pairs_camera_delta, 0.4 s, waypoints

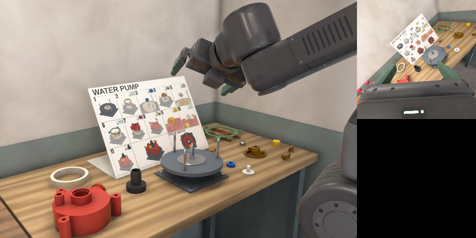R 48 -85 749, -30 23 93, 92 35 21, 110. Base. Camera 484, 1 -96 -28

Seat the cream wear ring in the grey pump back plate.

position x=+0 y=+0 z=+2 rotation rx=-0.1 ry=+0.0 rz=+0.0 | base forward=+32 left=-98 turn_left=+0.1
